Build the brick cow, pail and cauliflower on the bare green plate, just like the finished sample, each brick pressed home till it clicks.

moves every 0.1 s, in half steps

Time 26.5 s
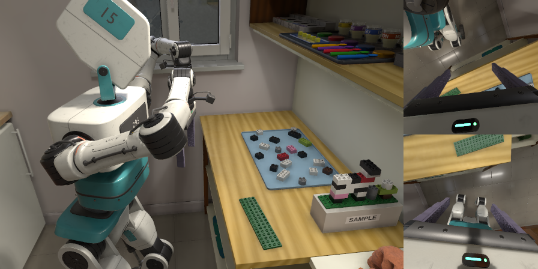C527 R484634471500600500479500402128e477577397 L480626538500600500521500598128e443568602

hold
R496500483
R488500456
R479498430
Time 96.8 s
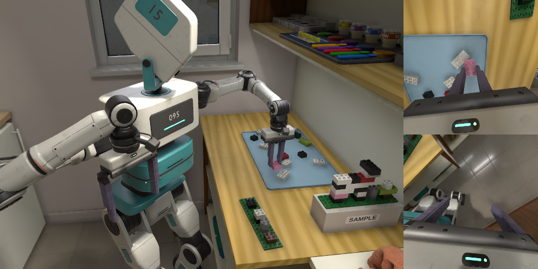C527 R453633406500600500436500423128e390597380 L573682525500600501403501477030e552608597

L436498399498502501500e556514423
L436498399
L436498397
L438500398
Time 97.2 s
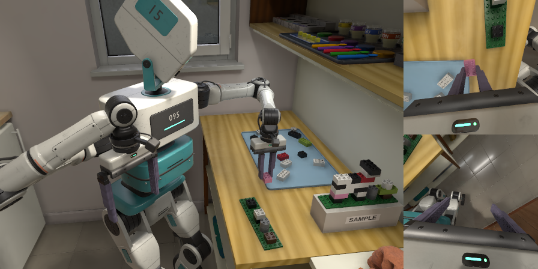C527 R453633406500600500436500423128e390597380 L559681502501600501402501478030e564612577

L438500398501502502500
L440498404e527512390
L447500415e515508401
L461512438e506512428
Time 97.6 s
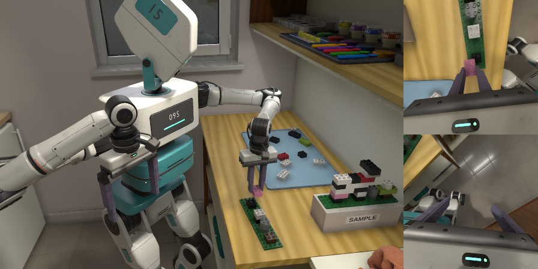C527 R453633406500600500436500423128e390597380 L546681481500600501402500479030e571615551

L475524461e501512458
L489518482
hold
hold
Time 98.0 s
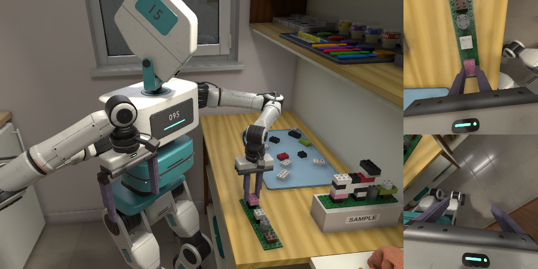C527 R453633406500600500436500423128e390597380 L543685476500600501402500479030e571617545

hold
L500504500
L502506499
L502504499
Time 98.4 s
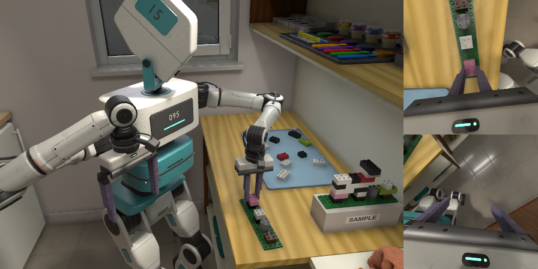C527 R453633406500600500436500423128e390597380 L543685476500600501402500479030e571617546

L500502500
hold
hold
L498510501
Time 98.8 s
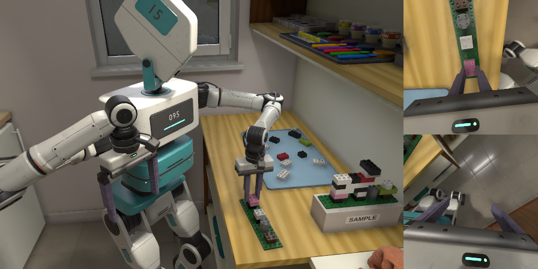C527 R453633406500600500436500423128e390597380 L543686476500600501402500479030e571617546

L496518501
L500522500
L500526500502502501500
L502526499
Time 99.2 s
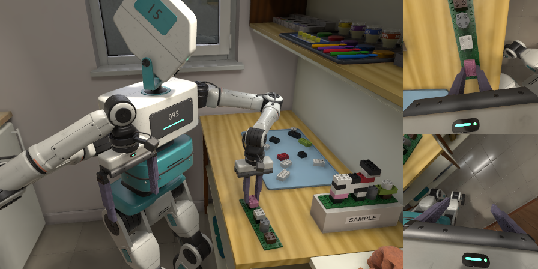C527 R453633407500600500436500423128e390597380 L543687476500600501402500479030e570618545

hold
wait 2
L500514500501500502500
L500504500500500500520
L500502500
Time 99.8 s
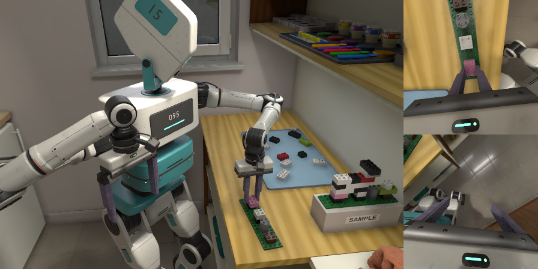C527 R453633406500600500436500423128e390597380 L543687476500600501402500480030e571618545

L500500500
hold
hold
hold
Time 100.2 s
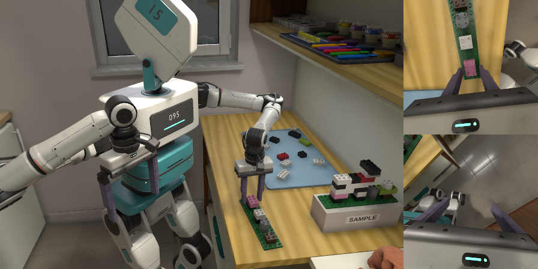C527 R453633406500600500436500423128e390597380 L543687476500600501402500480050e570618545

L503466505500498500500
L509436518
L524452560500494500500
L541484603500488500500
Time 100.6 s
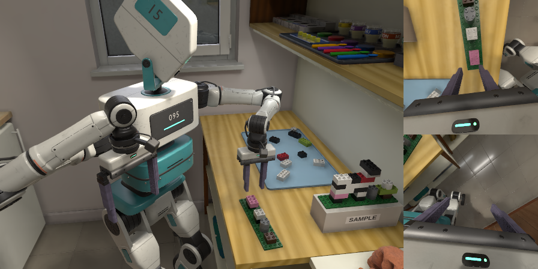C527 R453633406500600500436500423128e390597380 L547678485500600501403500476050e571614553

L549500622501484502500
L550504626501482502500
L549506624500482500500
L549506624502484499500
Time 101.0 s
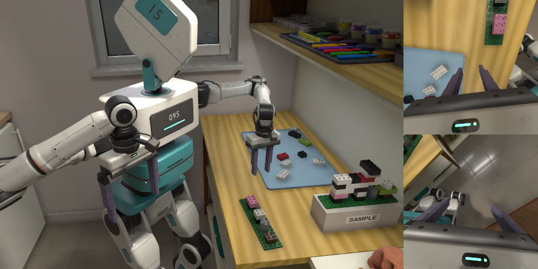C527 R453633406500600500436500423128e390597380 L558679513499600500407499463050e560611585

L550506626502484499500
L551506625502482499500
L550506626502482499500
L549506624500482500500e414480566
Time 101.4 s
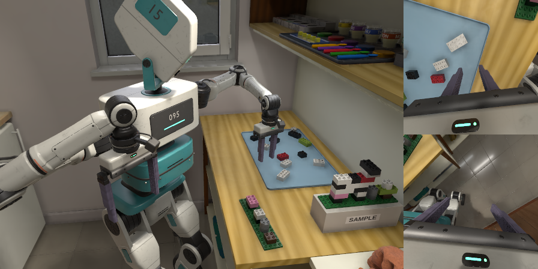C527 R453633406500600500436500423128e390597380 L569680541499600500413499451050e541604607

L551506623502482499500
L551504623501482498500
L550506626501484498500
L550506626502484499500e456494520
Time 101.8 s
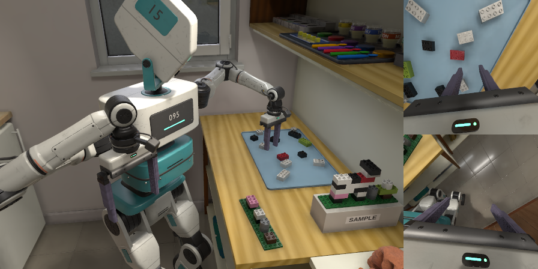C527 R453633406500600500436500423128e390597380 L580681569500600500420500440050e525600616

L549506624502482499500
L549506622502482499500
L547506616502484499500
L543506602501486498500e504506499
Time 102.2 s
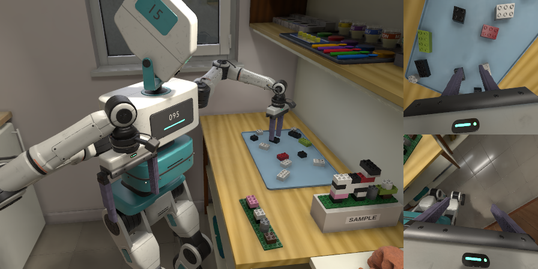C527 R453633406500600500436500423128e390597380 L591683595499600500429499430050e521599618

L532516574501492498500
L520524546502496499500
L509518520
hold
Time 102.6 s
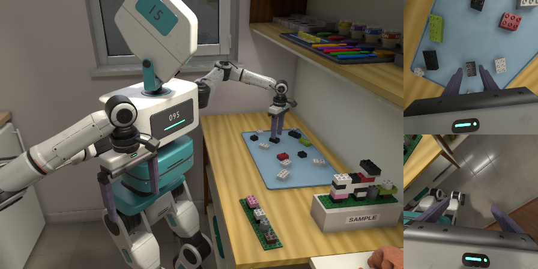C527 R453633406500600500436500423128e390597380 L594686605499600500431500428050e523601617

hold
hold
hold
L500500500
L500510500
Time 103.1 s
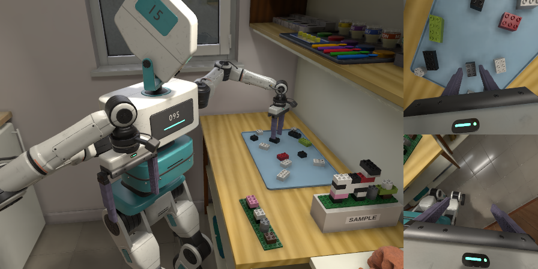C527 R453633406500600500436500423128e390597380 L594686604500600500431500428050e523601617

L501526498
L501532498
L500526500
L500514500
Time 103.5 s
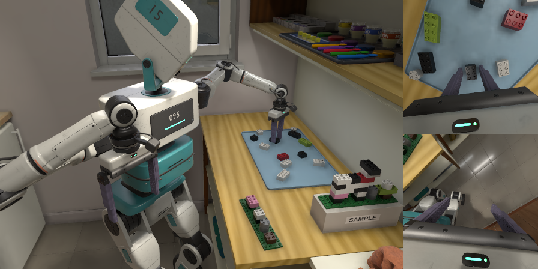C527 R453633406500600500436500423128e390597380 L595692604500600500431500428050e524601617

L500506500
hold
hold
L500500500500502500470
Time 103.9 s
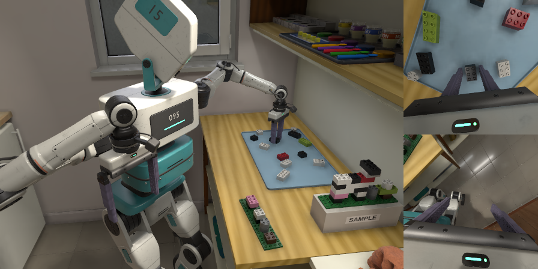C527 R453633406500600500436500423128e390597380 L595693604500600500431500428050e525601616

hold
hold
hold
hold
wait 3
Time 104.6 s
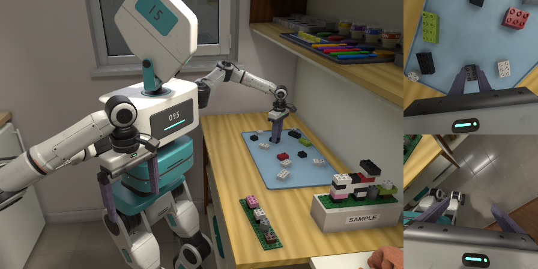C527 R453633406500600500436500423128e390597380 L595693604500600500430500428030e525601616

L499466496
L496438486
L482448447500506500500e483496507
L469472405498510501500e489504505
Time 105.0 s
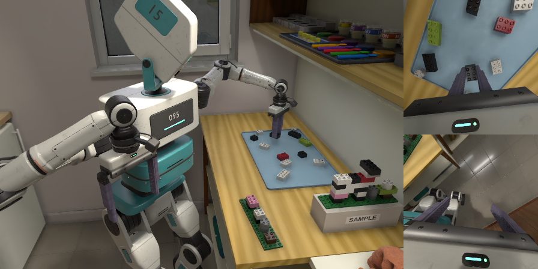C527 R453633406500600500436500423128e390597380 L593684598500600500429500430030e522600618

L464486385500512500500
L463494382501514502500
L461496382499514502500
L461496382498514501500
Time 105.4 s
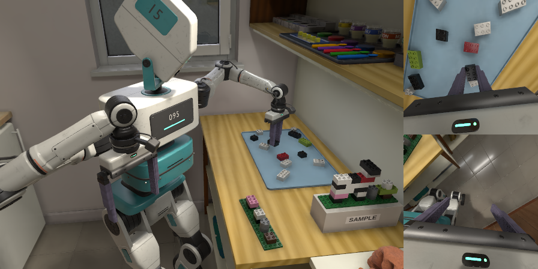C527 R453633406500600500436500423128e390597380 L585681573500600501422501437030e525600616

L461496382498514501500e546514478
L463496382499514502500e556518471
L463494382499514502500e566520462
L463496382498514501500
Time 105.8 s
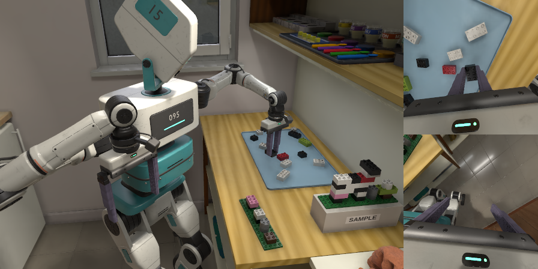C527 R453633406500600500436500423128e390597380 L576680546500600501416500446030e537604610

L463496382498514501500
L461496382501514502500
L463494382500514500500
L463494382498514501500
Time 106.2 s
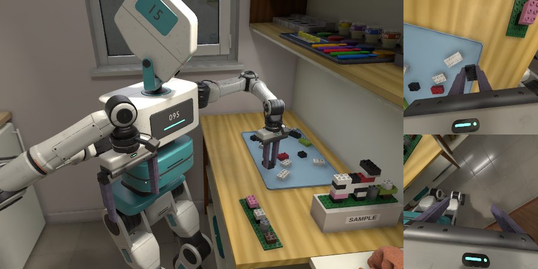C527 R453633406500600500436500423128e390597380 L567679520500600501410501456030e555609593

L463496382498514501500e566516396
L463496382498514501500
L463494382498514501500
L463494384498514501500
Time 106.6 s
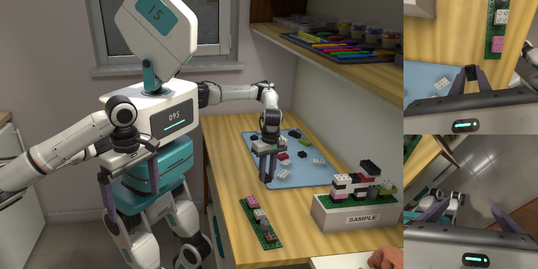C527 R453633406500600500436500423128e390597380 L559678493500600501406500466030e568613567

L463494382500514500500
L461494382500514500500
L463496390498512499500e501496384
L468500403498510499500
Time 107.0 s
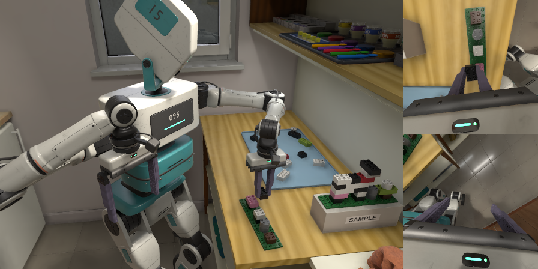C527 R453633406500600500436500423128e390597380 L550677468500600502403500475030e571614539

L477510428498508501500
L486522454
L495518481
L499506496
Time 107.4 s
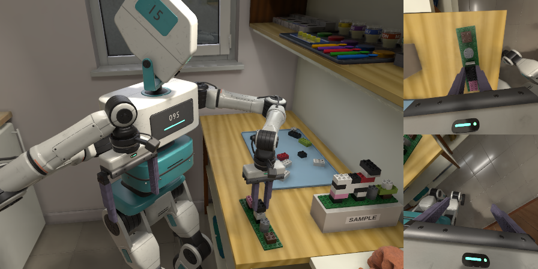C527 R453633406500600500436500423128e390597380 L547680456500600501402500479030e569615528

hold
hold
L500504500
L500508500500502500500
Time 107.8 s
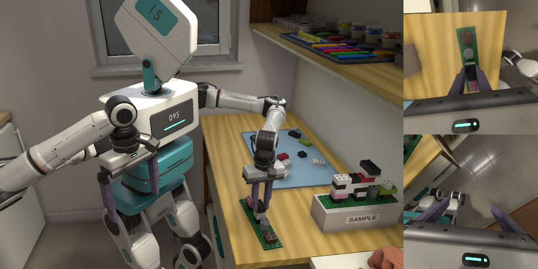C527 R453633406500600500436500423128e390597380 L547680456500600501402500479030e569615528

hold
hold
hold
L498510499
